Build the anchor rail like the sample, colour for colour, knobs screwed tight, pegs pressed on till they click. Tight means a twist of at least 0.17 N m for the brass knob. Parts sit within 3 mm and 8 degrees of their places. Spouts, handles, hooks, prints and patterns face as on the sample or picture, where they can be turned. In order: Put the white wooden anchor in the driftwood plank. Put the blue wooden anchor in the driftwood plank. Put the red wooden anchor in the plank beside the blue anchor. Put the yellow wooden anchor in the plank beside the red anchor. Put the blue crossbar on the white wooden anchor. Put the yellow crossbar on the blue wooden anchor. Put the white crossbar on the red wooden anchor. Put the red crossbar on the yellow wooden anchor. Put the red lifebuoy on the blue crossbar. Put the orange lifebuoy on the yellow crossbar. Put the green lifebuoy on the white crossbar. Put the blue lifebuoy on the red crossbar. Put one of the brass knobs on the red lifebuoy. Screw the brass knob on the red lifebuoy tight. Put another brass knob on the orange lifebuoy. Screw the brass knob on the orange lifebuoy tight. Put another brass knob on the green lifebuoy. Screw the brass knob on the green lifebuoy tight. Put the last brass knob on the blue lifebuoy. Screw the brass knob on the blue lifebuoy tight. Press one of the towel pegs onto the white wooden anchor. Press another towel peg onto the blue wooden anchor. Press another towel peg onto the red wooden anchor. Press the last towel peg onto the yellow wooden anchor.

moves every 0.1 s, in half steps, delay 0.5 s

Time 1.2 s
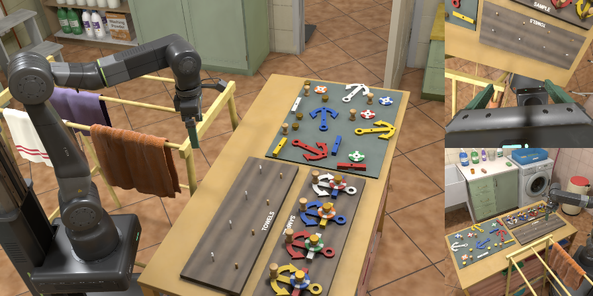C540 R460709514500600500496500400110e369643498

hold
R500496500
R500486500e500488500
R498474499e500472500
R498462499e500460500
R498454499e500458500
R500446500e500458500
R500452500e500458500
R500458500e500458500
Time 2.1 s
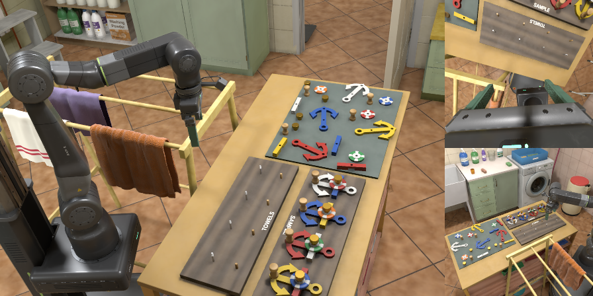C540 R460707514500600500496500400110e369642498

R498460499e500458500
R498458499e500458500
R498458499e500458500
R501458498e500458500
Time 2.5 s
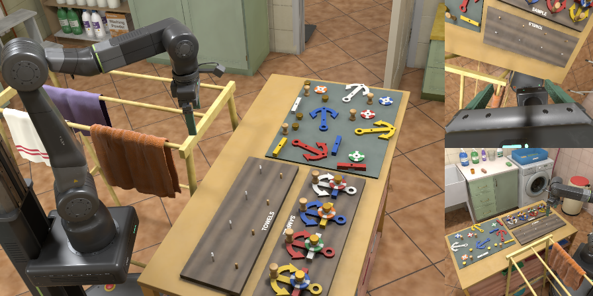C540 R460696514500600500496500400110e369633498

R501460498e500458500
R500458500e500458500
R498458499e500458500
R498458499e500458500
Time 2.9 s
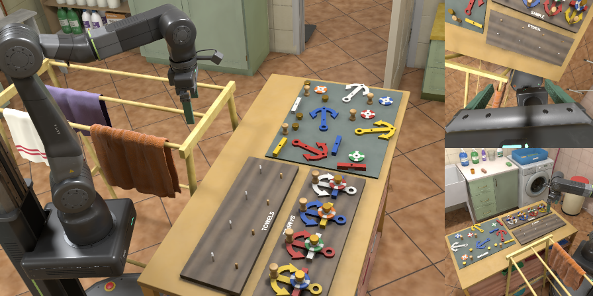C540 R459687514500600500496500400110e369624498

R498458499e500458500
R500462500e500458500
R500472500e502460501
R500486500e502476501
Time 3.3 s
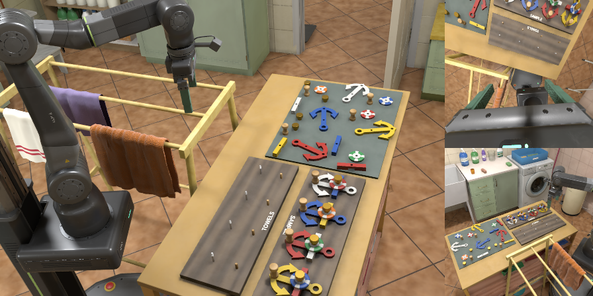C540 R460678514500600500496500400110e369615498

hold
hold
hold
hold
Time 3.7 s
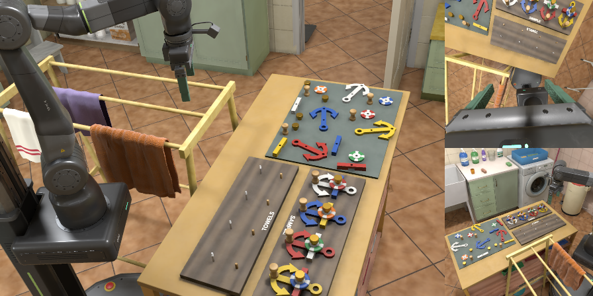C540 R460670514500600500496500400110e369606498

hold
B498497504
B494490513
R497498497 B489480526
B483470540
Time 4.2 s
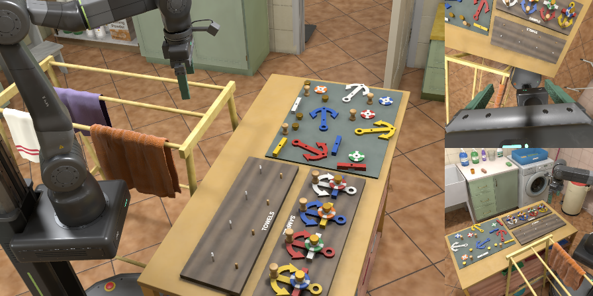C540 R460669514500600500496500400110e369603498

B478460551
B475453560
B473447568
B471444573
B470442576
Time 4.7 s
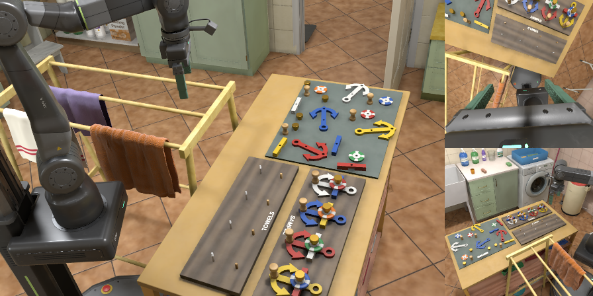C540 R457669515500600500500500400110e366603495

B470441576
B471443574
B473447568
B476453561
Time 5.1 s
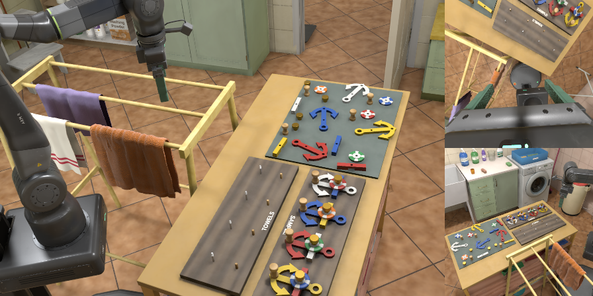C540 R441669513500600500517500401110e356603478

B479460552
B483469542
B488479529
B493489515
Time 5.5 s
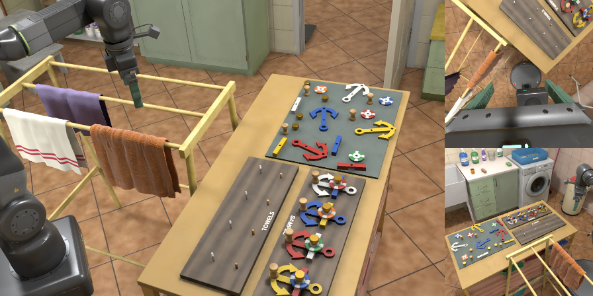C540 R422669507500600500539500408110e347603454

B497496505
B499497502
B499494504
B497490508
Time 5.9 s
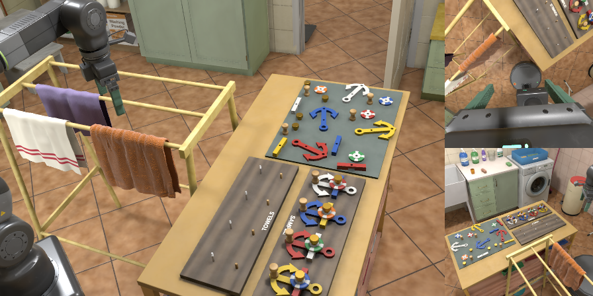C540 R410669501500600500553500415110e345603437

B496486511
B495483514
B494479517
B494476519
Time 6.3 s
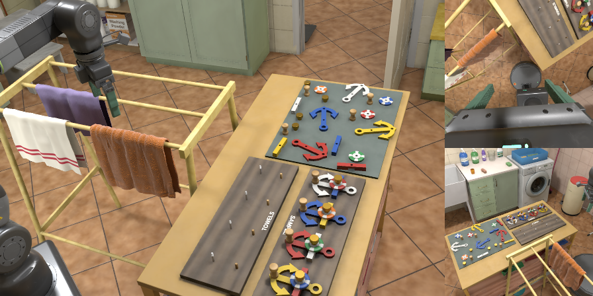C540 R408669500500600500556500417110e345603433

B493473522
B492470524
B491466527
B491463529
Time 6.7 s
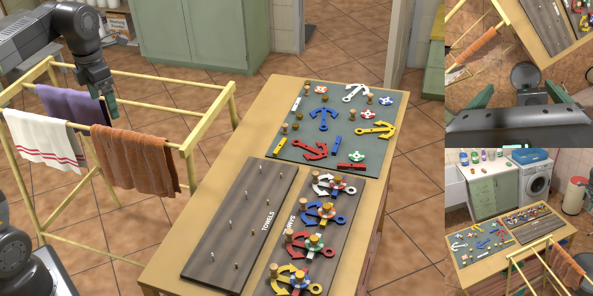C540 R408669497500600500558500419110e346603428

B490460532
B489457534
B488454537
B488452539
